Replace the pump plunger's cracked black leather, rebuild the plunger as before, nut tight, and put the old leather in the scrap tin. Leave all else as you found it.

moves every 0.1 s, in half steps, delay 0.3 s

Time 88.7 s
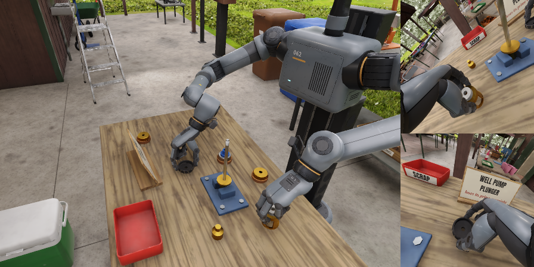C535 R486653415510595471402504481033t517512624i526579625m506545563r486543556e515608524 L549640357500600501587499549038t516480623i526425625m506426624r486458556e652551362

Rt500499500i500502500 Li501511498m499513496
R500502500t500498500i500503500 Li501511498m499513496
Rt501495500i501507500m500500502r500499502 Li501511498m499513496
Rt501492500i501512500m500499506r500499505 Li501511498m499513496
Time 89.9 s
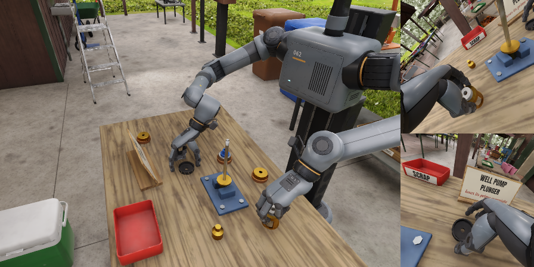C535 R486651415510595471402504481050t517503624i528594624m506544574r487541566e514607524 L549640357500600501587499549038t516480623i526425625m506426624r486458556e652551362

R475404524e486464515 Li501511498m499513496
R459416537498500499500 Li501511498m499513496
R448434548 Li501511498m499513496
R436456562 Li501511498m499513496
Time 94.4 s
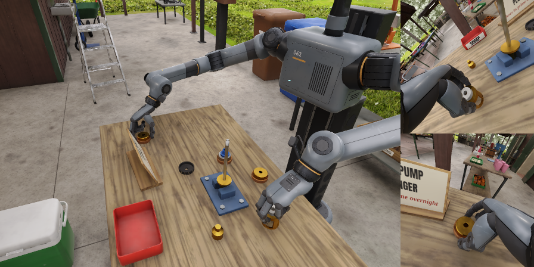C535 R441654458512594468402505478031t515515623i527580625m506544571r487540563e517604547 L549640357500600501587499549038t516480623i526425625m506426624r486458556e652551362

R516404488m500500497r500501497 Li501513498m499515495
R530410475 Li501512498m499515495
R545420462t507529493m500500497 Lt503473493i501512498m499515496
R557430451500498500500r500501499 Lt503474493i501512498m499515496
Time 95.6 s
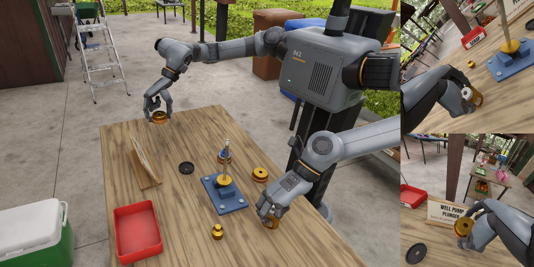C535 R467614435512594468403504477031t515515623i527580625m506544564r487542557e510592537 L549640357500600501587499549038t516480623i526425625m506426624r486458556e652551362

R575452435501496498500 Li501512498m499515495
R576452433 Li501512498m499515495
R578456434500498500500 Lt503474493i501512498m499514495
R580460432e504482422 Li501512498m499514495
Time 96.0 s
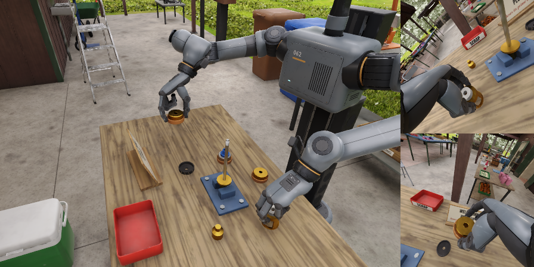C535 R483604420513594468403504475031t516515623i527580625m506544564r487542557e507588524 L549640357500600501587499549038t516480623i526425625m506426624r486458556e652551362

R580468432498496499500 Li501512498m499514495
R581478430 Li501512498m499514496
R576492433 Li501512498m499514496
R570502440500498500500t507529493m500501499r500501500 Li501512498m499514496
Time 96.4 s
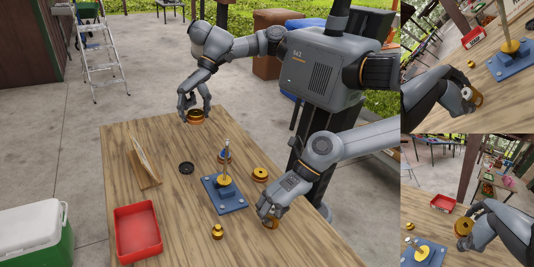C535 R497596407513594469404505474031t516515623i527580625m506544564r487542557e507585511 L549640357500600501587499549038t516480623i526425625m506426624r486458556e652551362

R553506456e520502449 Li501512498m499514495
R531504475e512502472 Li501512498m499514495
R513500491e505502489 Li501512498m499514495
Li501512498m499514495
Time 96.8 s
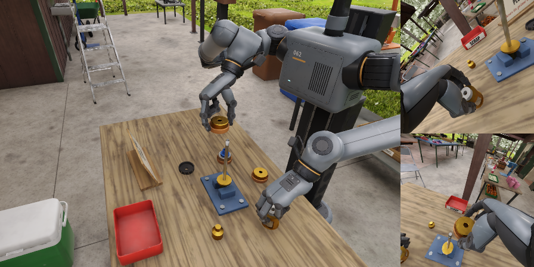C535 R515595391514594469404505471031t516515623i527580625m506545564r486543557e512581493 L549640357500600501587499549038t516480623i526425625m506426624r486458556e652551362

Li501512498m499514496
Li501512498m499514496
R501498502 Lt504474493i501512498m499514496
R502506501 Li501512498m499514495
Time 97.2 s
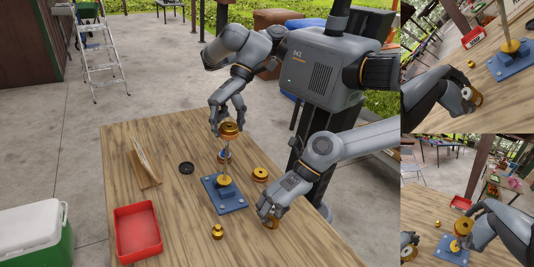C535 R518596389514594469404505471031t517515624i527580625m506545563r486543557e513582492 L549640357500600501587499549038t516480623i526425625m506426624r486458556e652551362

R500514500499500502500 Li501512498m499514495
R500520500 Lt503474493i501512498m499514495
R499522502 Lt502474493i501512498m499514496
R499520502500500500500 Lt502473493i501512498m499514496
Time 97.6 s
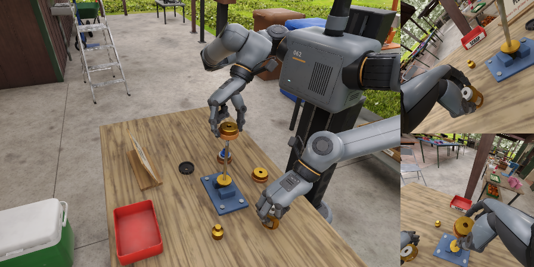C535 R518597388514594469404505471031t517515624i527580625m506545563r486543557e513583492 L549640357500600501587499549038t517480623i526425625m506426624r486458556e652551362

R501516502 Li501512498m499514496
R501510502 Li501512498m499514496
Lt502474493i501512498m499514495
Li501512498m499514495
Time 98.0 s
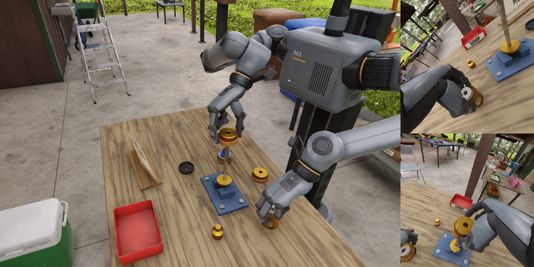C535 R518601388514594469404504471032t518515624i527580625m506545563r486543557e513584493 L549640357500600501587499549038t516480623i526425625m506426624r486458556e652551362

Lt502475493i501512498m499514495
R500504500 Li501512498m499514496
R500516500 Li501512498m499514496
R500530500 Li501512498m499514496
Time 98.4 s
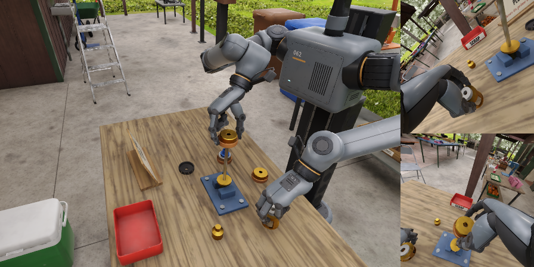C535 R518602389514594469404504471032t518515623i527580625m506545563r486543557e513585493 L549640357500600501587499549038t516480623i526425625m506426624r486458556e652551362

R500548500 Li501512498m499514496
R500560500 Li501512498m499514496
R499568502e506536510 Lt503476494i501511498m499514496
R499570502e508540508 Li501511498m499514495
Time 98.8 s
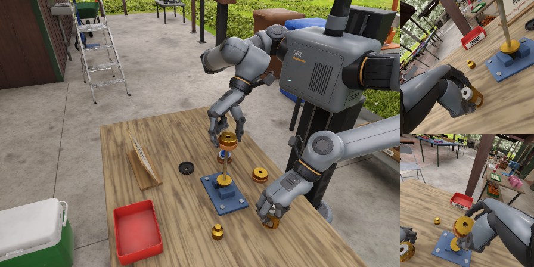C535 R518606388514594469404504471032t518515623i527580625m506545563r486543557e513587494 L549640357500600501587499549038t516480623i526425625m506426624r486458556e652551362

R500570500 Li501511498m499514495
R500570500t503529494 Li501511498m499514496
R500568500 Li501511498m499514496
R500566500 Lt502475493i501512498m499514495
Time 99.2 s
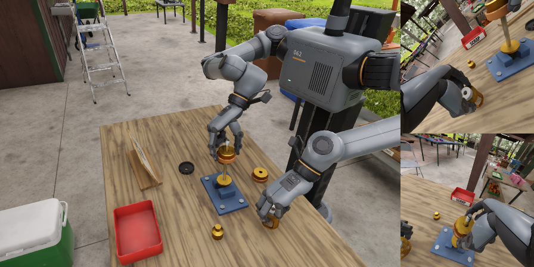C535 R518620389514594469404504471032t518515623i527580625m506545563r486543557e514594496 L549640357500600501587499549038t516480623i526425625m506426624r486458556e652551362

R500556500 Li501512498m499514495
R500544500 Li501512498m499514495
R500530500t505530493 Li501512498m499514495
R500520500t504522496i498480496 Li501512498m499514495
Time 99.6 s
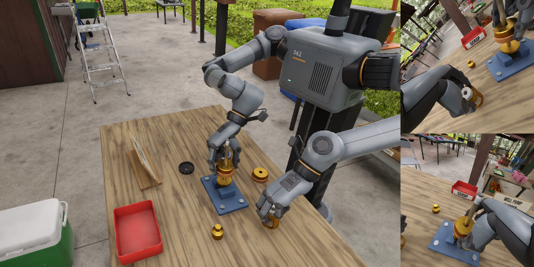C535 R518634389514594469404504471032t516514624i527579625m506545563r486543557e515599498 L549640357500600501587499549038t516480623i526425625m506426624r486458556e652551362

R500508500t501506500i499494500 Li501512498m499514496
R500500500t500499500i500501500 Li501512498m499514496
R500500500t500498500i500501500 Li501512498m499514496
Rt500498500i500501500 Li501512498m499514495
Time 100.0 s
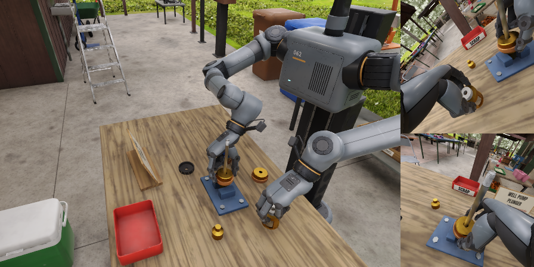C535 R518639389514594469404504471032t516514623i527580625m506545563r486543557e515600498 L549640357500600501587499549038t516480623i526425625m506426624r486458556e652551362

Rt500498500i500502500 Li501512498m499514495
Rt500493500i500506500m500499502r500499502 Li501512498m499514495
Rt501491500i501509500m500499506r500499505 Li501512498m499514496
Ri501506500m500499508r500499505 Li501512498m499514496
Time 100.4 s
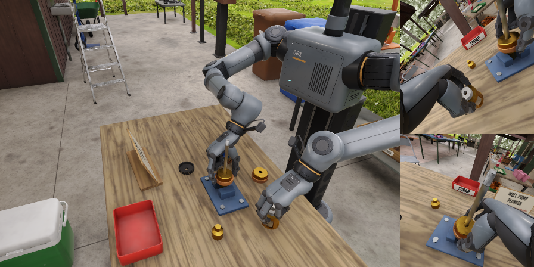C535 R518639389514594469404504471036t516511624i527582625m506545563r486543557e515600498 L549640357500600501587499549038t516480623i526425625m506426624r486458556e652551362

Rt500497500i500502500m500499507r500499505 Li501512498m499514496
R496498507m500500506r500499505 Li501512498m499514495
R490496522r500499504e495506519 Li501512498m499514495
R479494546r500499503e488506544 Li501511498m499514496
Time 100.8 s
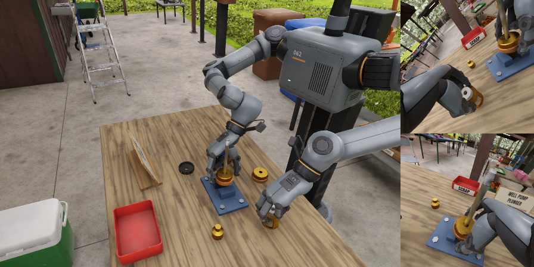C535 R518639389514594469404504471047t517503624i527590625m506544570r487542561e515600498 L549640357500600501587499549038t516480623i526425625m506426624r486458556e652551362

R470492573e481500571 Li501511498m499514496
R477490579500496500500m500500501e483498578 Li501512498m499514496
R496494569502492501500 Li501512498m499514495
R529502547502488501500 Li501512498m499514495
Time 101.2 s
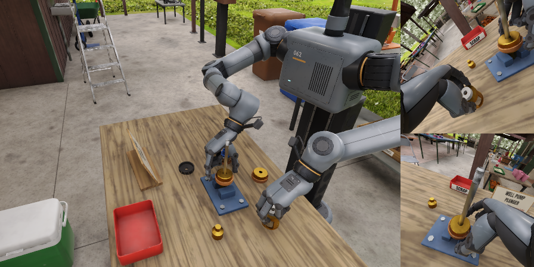C535 R515638395514594469404504471047t516503624i527589625m506544574r487540566e513601507 L549640357500600501587499549038t516480623i526425625m506426624r486458556e652551362

R564506523500482500500 Lt502476494i501511498m499514496
R590508505500478500500 Li501511498m499514496
R605510495501474498500 Li501512498m499514496
R608510490501472498500e512520472 Li501511498m499514495
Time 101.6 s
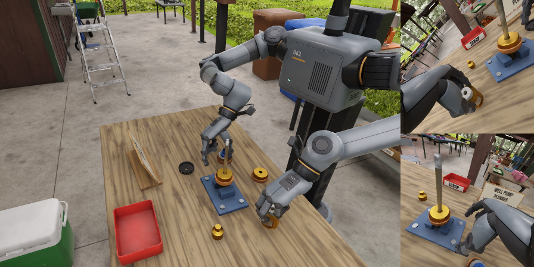C535 R517638408515594470407504465047t516503624i527589625m506544575r487540566e512601518 L549640357500600501587499549038t516480623i526425625m506426624r486458556e652551362

R603510488500474500500 Li501511498m499514496
R582508489500480500500 Li501511498m499514496
R556506492500486500500 Li501511498m499514496
R530504498501492498500 Li501511498m499514495
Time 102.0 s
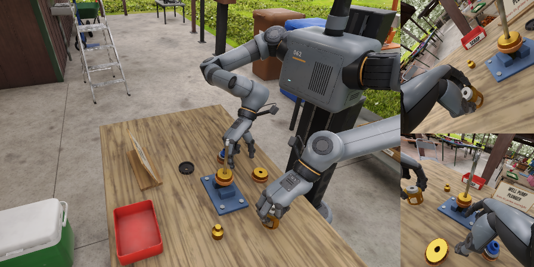C535 R539640407521594474415504447047t516503624i527589625m506544575r487540566e513605513 L549640357500600501587499549038t516480623i526425625m506426624r486458556e652551362

R513500499 Lt501476494i501511498m499514495
Li501511498m499514496
Li501511498m499514496
Li501511498m499514495
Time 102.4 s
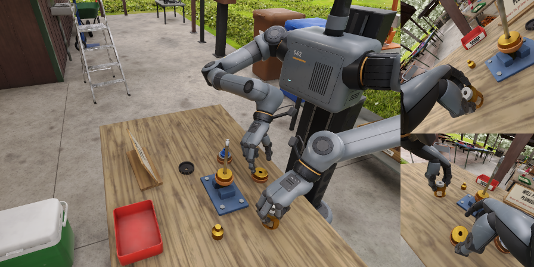C535 R550641405524594476420505440047t516503624i527589625m506544575r487540566e514605510 L549640357500600501587499549038t516480623i526425625m506426624r486458556e652551362

R498508501 Li501511498m499514495
R498520501 Li501511498m499514495
R499536502t500504500i499495500 Lt503475494i501511499m499514496
R500552500 Li501511498m499514495
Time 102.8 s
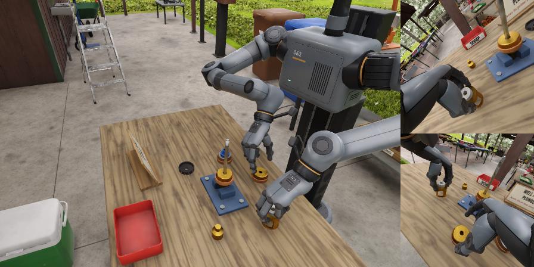C535 R550641405524594476420505440047t516503624i527589625m506544575r487540566e514606510 L549640357500600501587499549038t515480623i526425625m506426624r486458556e652551362

R500552500i499495500 Li501511498m499514495
R499538502t500504500i499495500e510520509 Lt503476494i501510498m499513496
R499522502i499495500 Li501510498m499513496
R500510500t500503500i499495500 Lt503476494i501510498m499513496
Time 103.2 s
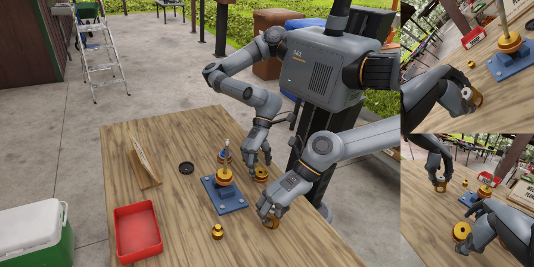C535 R550650405524594476420505440042t516506624i527585625m506544575r487540566e516609511 L549640357500600501587499549038t515480623i526425625m506426624r486458556e652551362

Rt500503500i499495500 Li501510498m499513496
Lt503475494i501510498m499513496
Rt500498500i500499500 Lt503474493i501511498m499513496
R501502502t501509500i499490499m500500499r500500499 Li501511498m499514496
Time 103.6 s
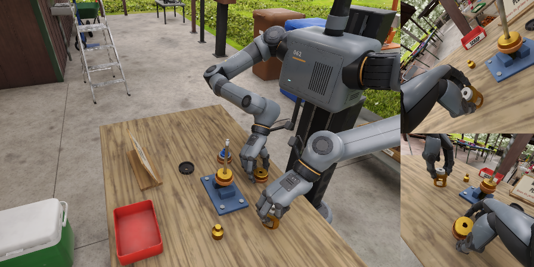C535 R549654405524594476420505440036t516510624i527580625m506544575r487540566e517610512 L549640357500600501587499549038t516480623i526425625m506426624r486458556e652551362

Rt502521498i499480496m500500497r500500497 Li501511498m499514496
Rt502529495i498471492 Li501511498m499514495
R501502502500500500500m500500497r500500497 Lt503474493i501511498m499514495
Rt503530494i498471492m500500497r500500497 Li501511498m499514495
Rt503529494m500500497r500500497 Li501511498m499514495
Rm500500497r500500497 Li501511498m499514496
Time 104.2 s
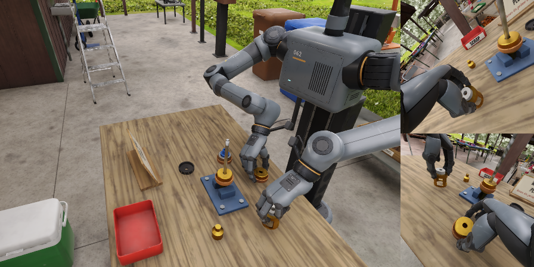C535 R550654406524594476420505440030t516513624i526575624m506544572r487540564e517611512 L549640357500600501587499549038t516480623i526425625m506426624r486458556e652551362

Li501511498m499514496
Rm500500497r500501497 Li501511498m499514496
Li501511498m499514495
R500494500 Li501511498m499514495
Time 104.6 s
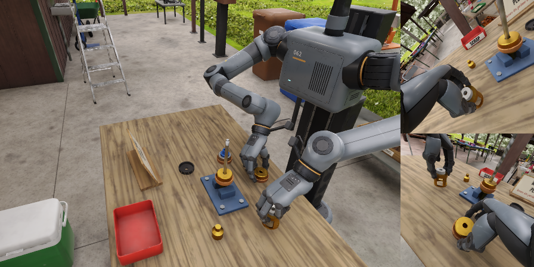C535 R550654406524594476420505440031t516513624i526576625m506544568r487540560e517611512 L549640357500600501587499549038t516480623i526425625m506426624r486458556e652551362

R500480500m500500497r500501499 Li501511498m499514495
R498454499 Li501511498m499514495
R494426498500502500500 Li501511498m499514496
R491408495500504500500t507530494m500501499r500501499 Li501511498m499514496
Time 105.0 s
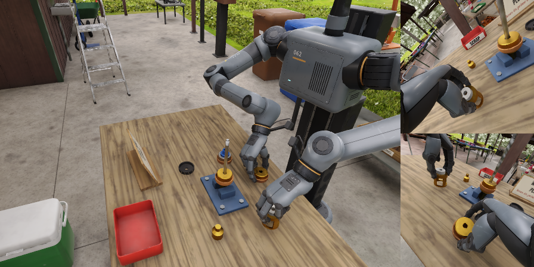C535 R550653405524594476420505440032t514512623i526577625m506544566r487541558e517610512 L549640357500600501587499549038t516480623i526425625m506426624r486458556e652551362

R486400492500508500500e488466476 Li501511498m499514496
R482398491500510500500 Li501511498m499514495
R478398490500512500500 Li501511498m499514495
R474396487500514500500 Li501511498m499514495
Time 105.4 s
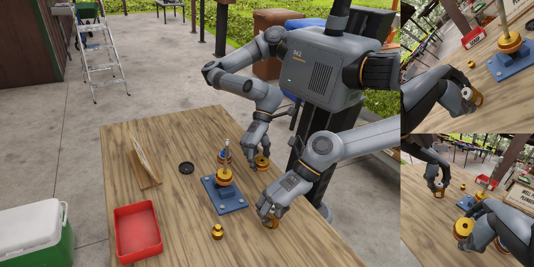C535 R547635404523594475418505443032t514512623i526577625m506545564r486543557e514603508 L549640357500600501587499549038t516480623i526425625m506426624r486458556e652551362

R473394486500516500500e496454462 Li501511498m499514495
R467396483500516500500 Li501511498m499514496
R462402479500516500500 Li501511498m499514496
R453416475500518500500 Li501511498m499514496
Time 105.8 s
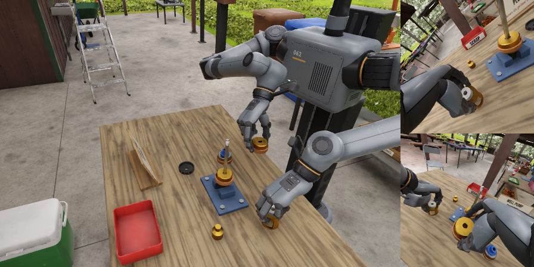C535 R542613401520594473413505452033t514512624i526577625m506545563r486543557e512593501 L549640357500600501587499549038t516480623i526425625m506426624r486458556e652551362

R444438470498516499500 Li501511498m499514495
R436464468498514501500e502478484 Li501511498m499514495
R430490467499514502500e504490486 Li501511498m499514495
R438504469500512500500e506498487 Li501511498m499514495
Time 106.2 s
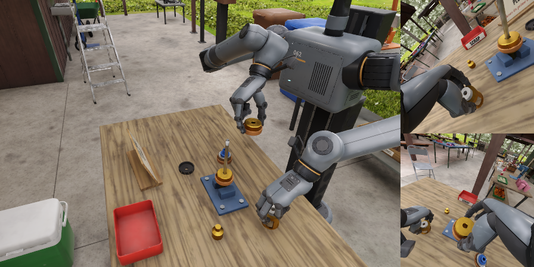C535 R532596396517594470407505463033t514512624i526577625m506545563r486543557e512583495 L549640357500600501587499549038t516480623i526425625m506426624r486458556e652551362

R455506476500508500500t507530494 Li501511498m499514496
R476502487 Li501511498m499514496
R492498498498502501500 Li501511498m499514496
R499498502 Li501511498m499514495
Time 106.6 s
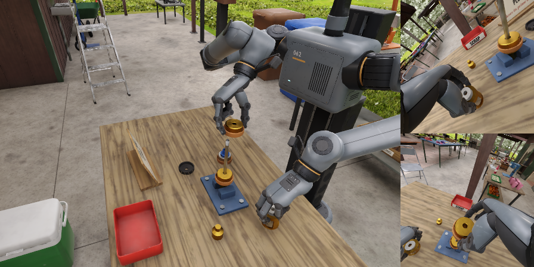C535 R519595389515594470405506471033t515512624i526577625m506545563r486543557e513581492 L549640357500600501587499549038t516480623i526425625m506426624r486458556e652551362

Li501511498m499514495
Li501511498m499514495
R499502502 Lt504474493i501511498m499514495
R499510502 Li501511498m499514496
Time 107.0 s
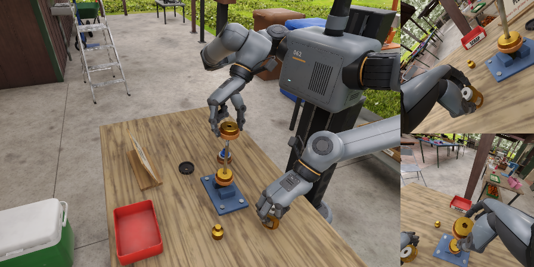C535 R517596389514594469404505471033t516512624i526577625m506545563r486543557e513582492 L549640357500600501587499549038t516480623i526425625m506426624r486458556e652551362

R499516502 Li501511498m499514496
R498520499498500501500 Lt503473493i501512498m499514496
R498522499 Li501512498m499514495
R499520502 Lt502473493i501512498m499514495
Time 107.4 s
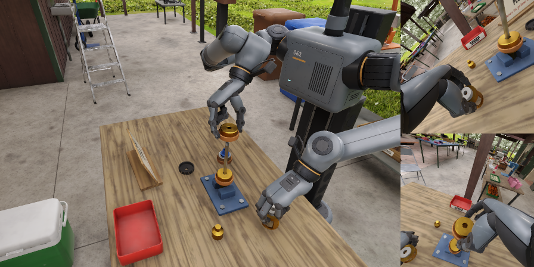C535 R517598389514594469404505471033t516512624i526577625m506545563r486543557e513583492 L549640357500600501587499549038t517480623i526425625m506426624r486458556e652551362

R501514502 Lt502474493i501512498m499514495
Li501511498m499514496
Li501511498m499514496
Li501511498m499514496
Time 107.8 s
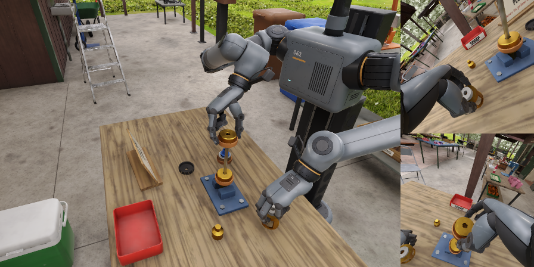C535 R517603388513594468404504471033t516512624i526577625m506545563r486543557e512585494 L549640357500600501587499549038t517480623i526425625m506426624r486458556e652551362

Lt502475493i501511498m499514495
R499498502 Li501511498m499514495
R499500502 Li501511498m499514495
R499510502 Li501511498m499514495
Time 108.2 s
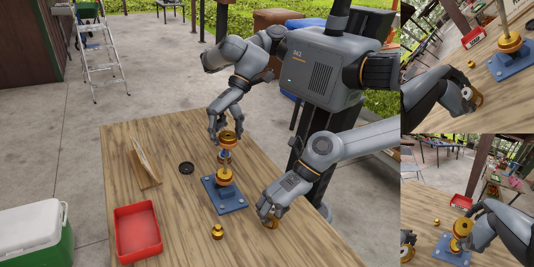C535 R517603388513594468404504471033t516512624i526577625m506545563r486543557e512585494 L549640357500600501587499549038t517480623i526425625m506426624r486458556e652551362

R501522502 Li501511498m499514495
R501540502 Li501511498m499514495
R500554500e504532509 Li501511498m499514496
R500560500 Lt502474493i501511498m499514496
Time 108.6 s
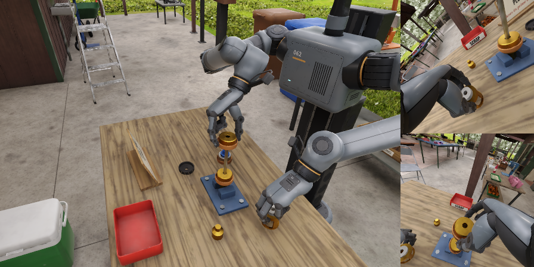C535 R517605389513594468404504471033t516512624i526577625m506545563r486543557e512586494 L549640357500600501587499549038t517480623i526425625m506426624r486458556e652551362

R499560502 Li501511498m499514495
R499558502 Li501511498m499514495
R500558500 Lt502475493i501511498m499514495
R500552500 Li501511498m499514495
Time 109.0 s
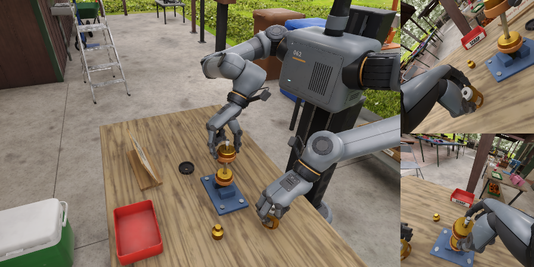C535 R517618389514594468404504471033t516512624i526577625m506545563r486543557e513592496 L549640357500600501587499549038t516480623i526425625m506426624r486458556e652551362

R499542502 Li501511498m499514495
R499528502e505518503 Li501511498m499514495
R500518500t504524497i498477495 Li501511498m499514495
Rt501508500i499492499 Li501511498m499514495
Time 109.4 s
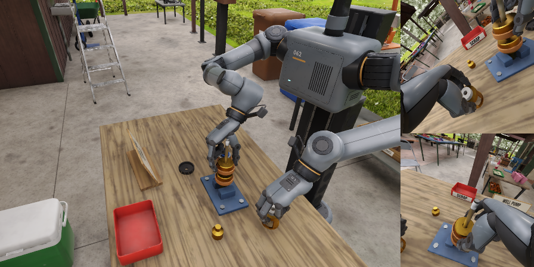C535 R517630389514594468404504471033t516512624i526577625m506545563r486543557e514597498 L549640357500600501587499549038t516480623i526425625m506426624r486458556e652551362

Rt500499500i500501500 Li501511498m499514495
R500502500t500499500i500501500 Lt502474493i501511498m499514496
Rt500499500i500502500 Li501511498m499514496
Rt500499500i500502500 Li501512498m499514495
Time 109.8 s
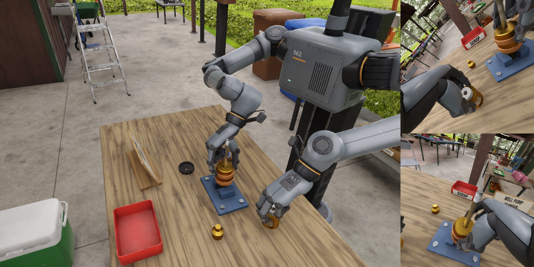C535 R517632389513594468404504471035t516510624i526578625m506545563r486543557e515598498 L549639357500600501587499549038t516480623i526425625m506426624r486458556e652551362

Rt500496500i500506500m500500502r500499502 Lt502475493i501511498m499514495
Rt501492500i501510500m500499506r500499505 Li501511498m499514495
Rt501494500i501508500m500500506r500498506 Li501511498m499514495
Rt501497500m500500506r500498506 Li501511498m499514495
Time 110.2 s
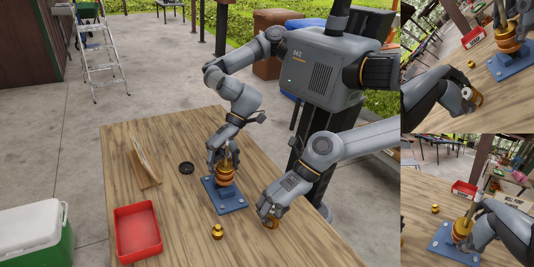C535 R517632389513594468404504471039t516508624i527581625m506545564r486543557e515599498 L549640357500600501587499549038t516480623i526425625m506426624r486458556e652551362

R498498506m500500506r500499505 Li501511498m499514495
R494496515t500501500r500500504 Li501511498m499514495
R487496532 Li501511498m499514495
R477494554 Li501511498m499514495
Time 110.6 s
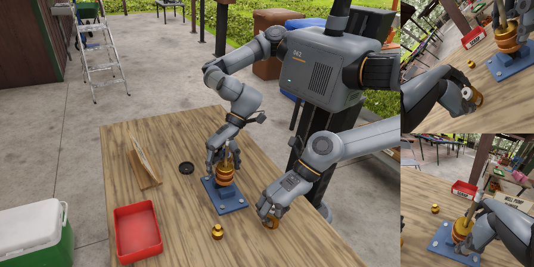C535 R517632389513594468404504471048t517502624i527589625m506544572r487540564e514598498 L549640357500600501587499549038t516480623i526425625m506426624r486458556e652551362

R477496572m500500501 Lt502474493i501512498m499514495
R487502586500498500500e488508584 Li501512498m499514496
R503510590501496498500 Li501512498m499514496
R519520590502494499500 Li501511498m499514495
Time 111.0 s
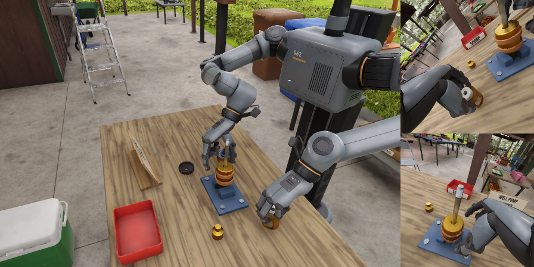C535 R513631397513594468404504471047t517503624i527589625m506544574r487541566e512598505 L549640357500600501587499549038t516480623i526425625m506426624r486458556e652551362

R529524584502494501500 Lt503475493i501511498m499514495
R533526577502494501500 Li501511498m499514495
R531522562502496499500 Li501511498m499514495
R522516541 Li501511498m499514495
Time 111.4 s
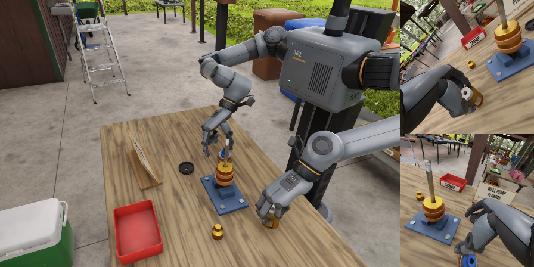C535 R516635418514594468405504468047t517503624i527589625m506544575r487541566e511600528 L549640357500600501587499549038t516480623i526425625m506426624r486458556e652551362

R513508522 Li501511498m499514495
Li501512498m499514496
R501500502500498500500 Li501512498m499514496
Li501512498m499514496
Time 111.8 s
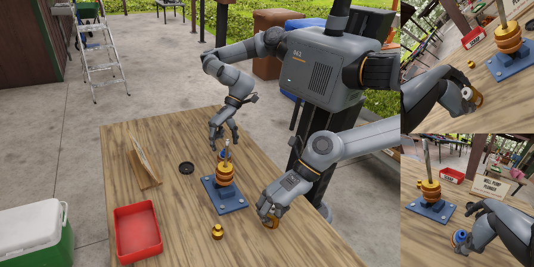C535 R521638428515594469406504466047t517503624i527589625m506544575r487541566e512599536 L549639357500600501587499549038t516480623i526425625m506426624r486458556e652551362

Li501511498m499514495
R500508500 Li501511498m499514495
R500524500502500501500 Li501511498m499514495
R502542501t500504500i500495500e510522503 Li501511498m499514495
